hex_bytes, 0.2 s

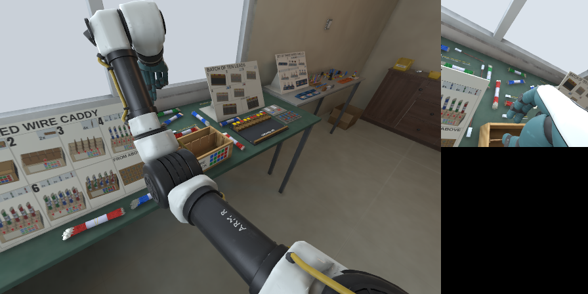R -185 252 535, 2 100 -4, -26 4 96, 22, tips 15 28 125, 24 65 125, 7 66 125, -9 40 66, -21 39 60. Base. Head -40 32. Camera 1338, 6 61 79, 100 -9 0

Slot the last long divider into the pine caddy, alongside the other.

7DE805803800800800C4480080080080080080080080080080080080080080080080F883857800800
